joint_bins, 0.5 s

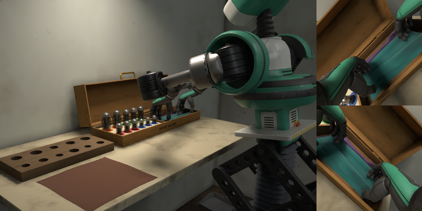R joints -54 135 31 101 64 -20 61, 568 -229 817, -1 2 -100, 96 27 -1, 43, tips 15 17 125, 21 75 126, 4 75 125, -13 76 122, -27 75 109. L joints 78 18 -86 89 36 -73 71, 557 -42 822, 0 0 -100, -99 11 0, 46, tips 15 -16 124, 21 -77 125, 4 -77 125, -12 -78 122, -28 -80 109. Torso joints 224. Base. Camera -425 1064 1209, 66 -72 -21, -73 -68 2

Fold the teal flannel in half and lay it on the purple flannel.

129 126 128 131 125 126 130 67 128 133 128 128 121 128 128 122 128 128 122 128 128 122 128 128 128 128 128 128 128 128 121 128 128 128 128 128 128 128 128 128 128 128 128 128 128 128 128 128 128 128
